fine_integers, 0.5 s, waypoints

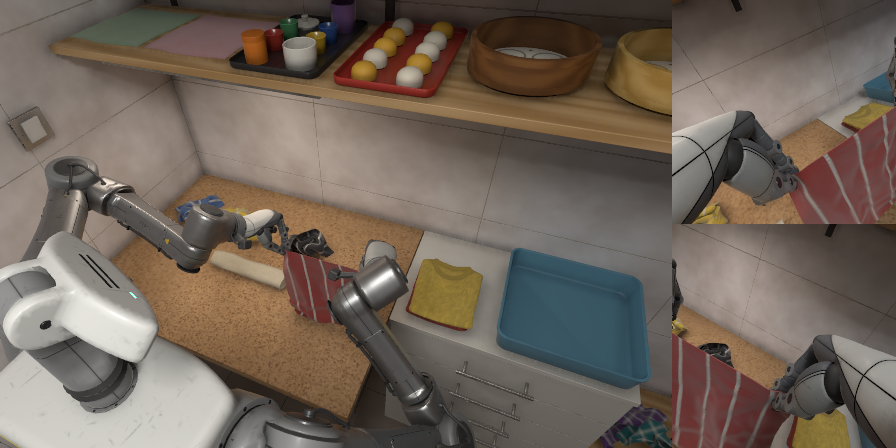R 539 -155 1060, 17 27 -95, 97 12 20, 0, tips 17 45 135, 28 54 136, 8 53 136, -11 46 60. L 540 66 1061, 16 -27 -95, -97 12 -19, 0, tips 17 -41 134, 26 -51 135, 8 -51 135, -11 -47 60. Base. Camera -28 -374 1806, 64 33 -69, 41 -91 -5
53898,-15485,106017,-19951,-23106,-4896,0,1750,4492,13531,2776,5405,13574,767,5292,13562,-1080,4625,6045,54032,6594,106084,19894,-23107,4748,0,1688,-4063,13446,2554,-5132,13481,816,-5134,13523,-1069,-4669,6045,0,0,0

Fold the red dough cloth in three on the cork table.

53899,-15508,106021,-19953,-23103,-4903,0,2008,6569,12687,2280,4341,13085,565,4385,13117,-1078,4579,6035,54032,6579,106087,19894,-23113,4746,0,1868,-5968,12742,2252,-4265,13129,605,-4239,13026,-1068,-4607,6056,-2,-3,-1
